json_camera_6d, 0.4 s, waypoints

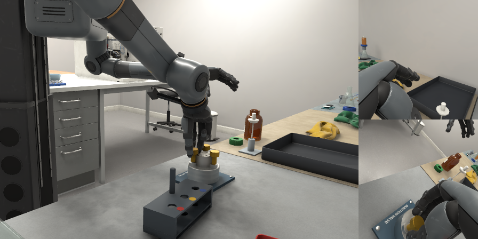R 35 77 802, -3 98 20, 34 -18 92, 27, tips 17 25 124, 25 68 124, 6 68 125, -13 40 66. L 158 -115 1131, 43 77 -47, -90 35 -25, 96, tips 17 13 122, 29 -106 123, 6 -107 125, -18 -107 121. Base. Camera 337, 4 -98 -21
{"right": {"position": [0.035, 0.077, 0.802], "rotation": [-0.942, -0.096, 0.323, 0.336, -0.180, 0.925], "gripper": 0.027, "thumb": [0.017, 0.025, 0.124], "index": [0.025, 0.068, 0.124], "middle": [0.006, 0.068, 0.125], "ring": [-0.013, 0.040, 0.066]}, "left": {"position": [0.158, -0.115, 1.131], "rotation": [0.025, -0.532, -0.847, -0.903, 0.351, -0.247], "gripper": 0.096, "thumb": [0.017, 0.013, 0.122], "index": [0.029, -0.106, 0.123], "middle": [0.006, -0.107, 0.125], "ring": [-0.018, -0.107, 0.121]}, "base": [0.000, 0.000, 0.000]}

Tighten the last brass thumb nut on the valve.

{"right": {"position": [0.037, 0.077, 0.802], "rotation": [-0.957, 0.027, -0.287, -0.286, -0.209, 0.935], "gripper": 0.026, "thumb": [0.017, 0.025, 0.124], "index": [0.025, 0.068, 0.124], "middle": [0.006, 0.068, 0.125], "ring": [-0.013, 0.040, 0.066]}, "left": {"position": [0.157, -0.115, 1.131], "rotation": [0.025, -0.532, -0.846, -0.903, 0.351, -0.247], "gripper": 0.096, "thumb": [0.017, 0.013, 0.122], "index": [0.029, -0.106, 0.124], "middle": [0.006, -0.107, 0.125], "ring": [-0.018, -0.107, 0.121]}, "base": [0.000, 0.000, -0.001]}
